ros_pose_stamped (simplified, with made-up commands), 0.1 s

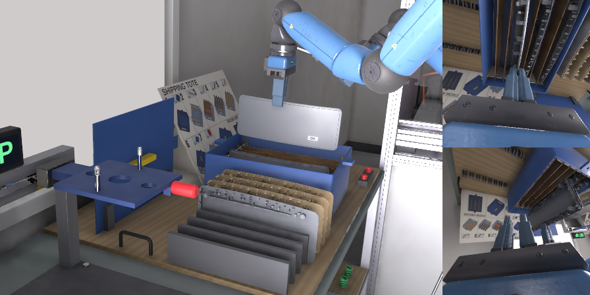R 538 -121 307, 41 52 -75, -79 61 0, 16. L 598 125 268, 3 1 -100, -31 95 0, 3. Base. Camera -178 1218 549, 64 -71 -30, -74 -67 3
right_pose: {position: {x: 0.5378, y: -0.1210, z: 0.3070}, orientation: {x: -0.415, y: 0.838, z: 0.155, w: 0.319}}
right_gripper: {position: 0.0158}
left_pose: {position: {x: 0.5983, y: 0.1250, z: 0.2675}, orientation: {x: -0.156, y: 0.988, z: 0.000, w: 0.016}}
left_gripper: {position: 0.0034}
base: {forward: 0.0000, left: 0.0000, turn_left: 0.000}

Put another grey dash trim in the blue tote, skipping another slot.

right_pose: {position: {x: 0.5375, y: -0.1208, z: 0.3072}, orientation: {x: -0.415, y: 0.838, z: 0.155, w: 0.319}}
left_pose: {position: {x: 0.6022, y: 0.1172, z: 0.2677}, orientation: {x: -0.120, y: 0.993, z: 0.004, w: -0.003}}
left_gripper: {position: 0.0003}
base: {forward: 0.0001, left: 0.0000, turn_left: 0.000}
